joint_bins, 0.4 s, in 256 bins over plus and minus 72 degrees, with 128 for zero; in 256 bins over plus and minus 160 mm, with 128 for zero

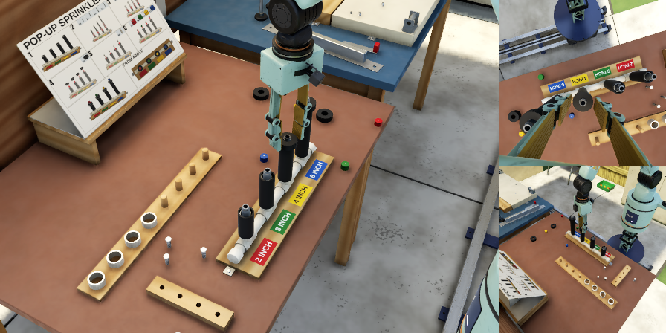R joints 13 32 118 1 30 -169, 669 -148 200, 0 1 -100, 42 91 0, 60. Torso joints 165. Camera 251 834 1109, 34 -64 -69, -88 -47 0

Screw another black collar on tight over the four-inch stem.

128 128 128 128 127 128 65 128
